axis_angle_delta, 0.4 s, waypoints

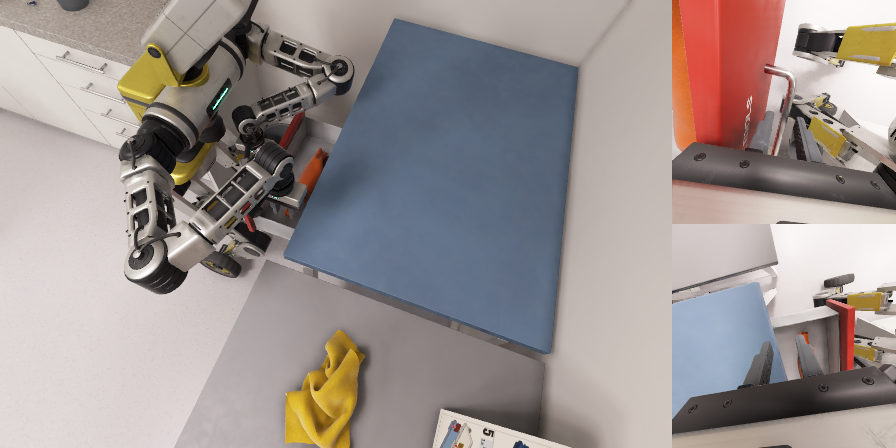R 359 -185 931, 0 0 -100, -100 0 0, 32. L 178 20 755, 11 0 -99, -99 0 -11, 29. Base. Camera 597 -541 1719, -12 42 -90, 94 34 3

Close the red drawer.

right position: 0.0 0.0 0.0
left position: 0.0 0.1 -0.3; rotation: -0.28 -0.96 0.03 0.7; gripper: 0.0
base: 0.0 0.0 0.0
